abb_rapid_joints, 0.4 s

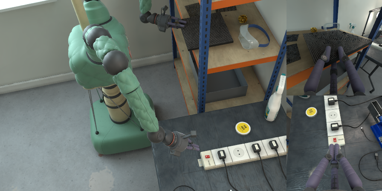R joints 70 37 15 76 73 36 20, 407 -725 141, 71 -7 -70, 27 -89 36, 2. L joints 7 36 47 106 141 86 8, 514 2 240, 83 -56 0, -48 -72 50, 24. Torso joints 283. Camera 228 -1363 1474, -1 60 -80, 98 -15 -12
T_ROB_R: MoveAbsJ [69.5,36.6,15.3,76.4,73.1,35.6,20.3], vmax, fine, tool0;
T_ROB_R: g_MoveTo 2.0;
T_ROB_L: MoveAbsJ [7.1,35.9,47.5,105.8,141.2,86.1,7.5], vmax, fine, tool0;
T_ROB_L: g_MoveTo 23.7;
Set_torso [282.7];

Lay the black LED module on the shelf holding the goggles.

T_ROB_R: MoveAbsJ [69.6,36.6,15.4,76.4,73.2,35.6,20.2], vmax, fine, tool0;
T_ROB_R: g_MoveTo 0.2;
T_ROB_L: MoveAbsJ [8.4,39.0,48.2,103.0,139.8,86.8,6.3], vmax, fine, tool0;
T_ROB_L: g_MoveTo 45.8;
